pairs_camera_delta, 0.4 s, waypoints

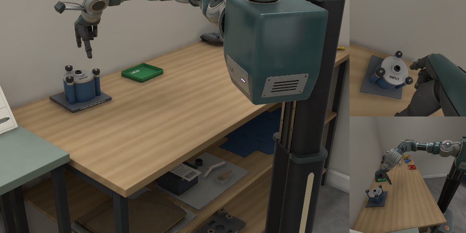R -300 -222 1537, -1 89 46, -44 -42 79, 72, tips 15 -12 123, 16 106 124, 7 44 74, -10 40 66, -21 39 59. Base. Camera 731, 1 -89 -45

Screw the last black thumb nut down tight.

position x=+31 y=-12 z=-26 rotation rx=-0.1 ry=-5.9 rz=-3.2 grip=+1 thumb thumb_x=+0 thumb_y=+0 thumb_z=+0 index index_x=+0 index_y=+0 index_z=+0 middle middle_x=+0 middle_y=+0 middle_z=+0 ring ring_x=+0 ring_y=+0 ring_z=+0 little little_x=+0 little_y=+0 little_z=+0 | base forward=+0 left=+0 turn_left=+0.0
